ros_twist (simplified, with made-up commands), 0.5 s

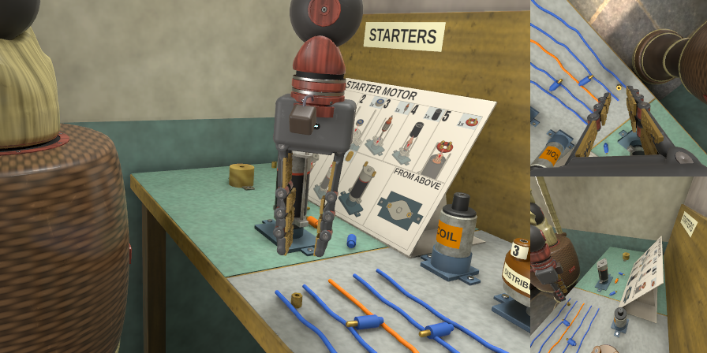R 380 -239 102, -1 2 -100, -77 64 2, 32. Camera 61 -741 347, 44 86 -27, 90 -44 6

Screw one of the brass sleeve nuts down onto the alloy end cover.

twist: {linear: {x: -0.002, y: -0.004, z: -0.029}, angular: {x: -0.01, y: 0.00, z: 0.04}}
gripper: {position: 0.032}
